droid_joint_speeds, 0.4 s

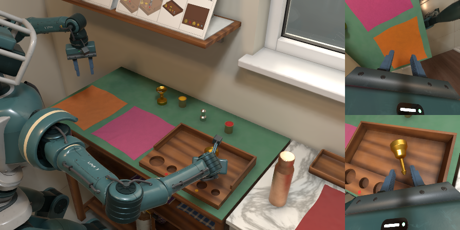R joints 87 100 -100 93 127 -45 124, 430 -516 53, 60 36 -71, 51 -86 0, 40. L joints 108 31 -86 99 -73 100 -58, 430 101 210, 1 0 -100, -78 62 -1, 44. Torso joints 277. Base. Camera -374 -1018 983, 62 51 -60, 63 -78 -2

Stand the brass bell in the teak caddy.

[-0.07, -0.19, -0.10, -0.09, 0.07, 0.20, -0.04, 0.64, 0.00, 0.00, 0.00, 0.00, 0.00, 0.00, 0.00, 0.60, 0.000, 0.000, 0.000, 0.000]
